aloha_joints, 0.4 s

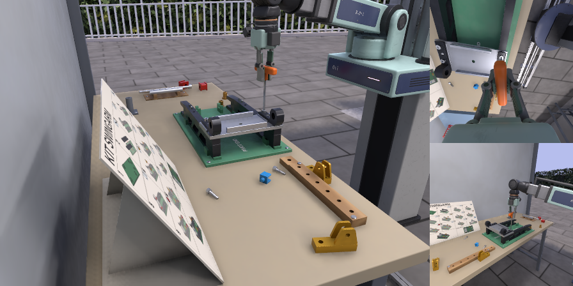R joints -14 101 41 41 1 -101 92, 566 130 1009, -1 2 -100, -98 -20 0, 16. Torso joints 642. Base. Camera 1010 989 1237, -28 -86 -43, -95 32 -3
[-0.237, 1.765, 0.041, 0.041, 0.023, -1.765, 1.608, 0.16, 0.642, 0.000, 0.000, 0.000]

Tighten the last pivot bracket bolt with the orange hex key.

[-0.236, 1.773, 0.042, 0.042, 0.024, -1.774, 1.540, 0.00, 0.642, 0.000, 0.000, 0.000]
